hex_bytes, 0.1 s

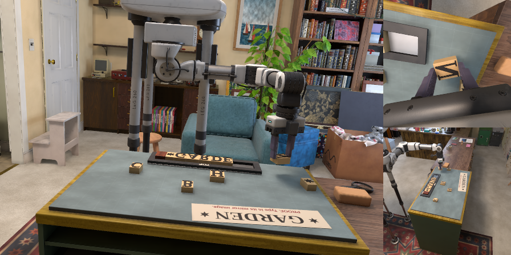R 304 303 931, 1 100 0, 94 -1 33, 45. Base. Camera 1137, 2 25 97, 100 -8 0

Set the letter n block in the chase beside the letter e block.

82D79F7F97F57F19B9A19800800800
